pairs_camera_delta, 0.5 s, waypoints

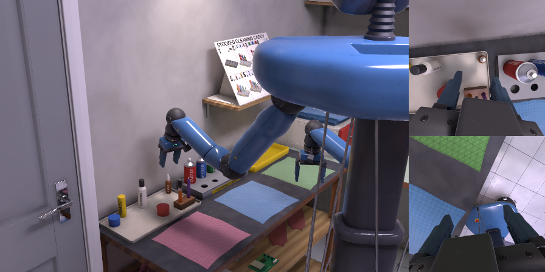R 444 181 1885, 0 93 36, 99 4 -10, 94. L -146 106 1844, -17 80 58, 84 -20 51, 53. Base. Camera 938, 0 -93 -36

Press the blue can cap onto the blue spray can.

R: position x=+0 y=+0 z=+0 | L: position x=-71 y=+29 z=-69 rotation rx=+0.5 ry=+1.5 rz=+1.1 grip=+4 | base forward=+1 left=+0 turn_left=+0.0
